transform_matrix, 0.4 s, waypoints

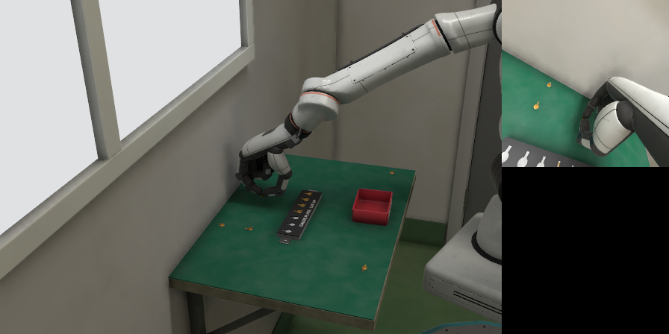R 552 295 25, 0 0 -100, 97 24 0, 0, tips 24 54 155, 26 79 157, 9 63 95, -14 58 85, -31 57 77. Camera -288 1255 767, 60 -65 -46, -75 -66 -4
matrix: -0.235 0.972 -0.002 0.552 0.972 0.235 0.001 0.295 0.002 -0.002 -1.000 0.025; gripper: 0.000; thumb: 0.024 0.054 0.155; index: 0.026 0.079 0.157; middle: 0.009 0.063 0.095; ring: -0.014 0.058 0.085; little: -0.031 0.057 0.077

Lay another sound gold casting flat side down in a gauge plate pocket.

matrix: 0.024 1.000 -0.004 0.528 1.000 -0.024 0.000 0.298 0.000 -0.004 -1.000 0.033; thumb: 0.025 0.057 0.154; index: 0.026 0.076 0.155; middle: 0.009 0.063 0.093; ring: -0.014 0.059 0.083; little: -0.030 0.058 0.076
